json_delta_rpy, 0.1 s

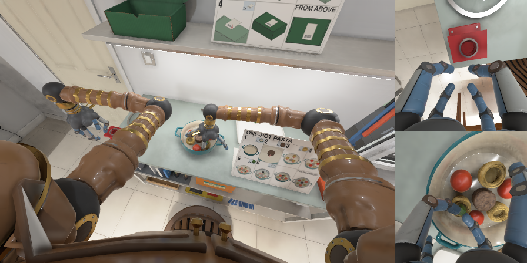R 582 30 46, 0 3 -100, 98 -19 0, 13, tips 0 -16 162, 134 0 167, 0 16 163, -134 0 167. L 476 649 170, 0 0 -100, 50 -87 0, 54, tips 0 37 179, 36 0 179, 0 -36 179, -36 0 179. Base. Camera 111 13 818, 58 9 -81, 15 -99 0

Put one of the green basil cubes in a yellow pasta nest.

{"right": {"position": {"x": 0.3, "y": 0.1, "z": -0.5}, "grip": 0.00}}
